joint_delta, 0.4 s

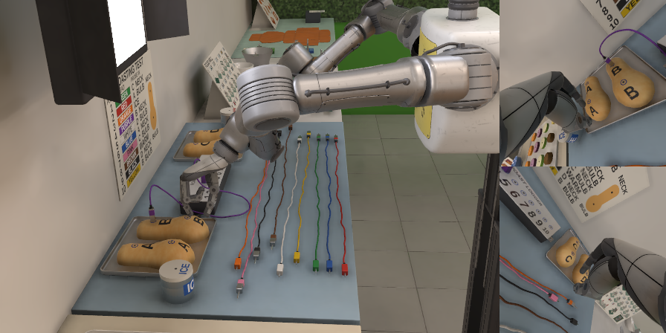R joints 30 89 -57 127 25 -64 62, 555 -484 168, 3 -39 -92, 100 1 3, 12, tips 15 30 134, 16 71 136, 7 47 80, -11 44 71. L joints 86 41 -109 110 40 -80 109, 659 131 123, 3 27 -96, -99 -15 -7, 12, tips 15 -31 134, 17 -71 135, 7 -47 80, -11 -43 71. Torso joints 807. Base. Camera 359 1365 801, 12 -90 -41, -99 -11 -5

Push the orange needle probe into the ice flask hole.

R482480459400384475440499t500500500i500500500m500500500r500500500 L519434437514538393464499t500500500i500500499m500500500r500500499 T501 B500500500
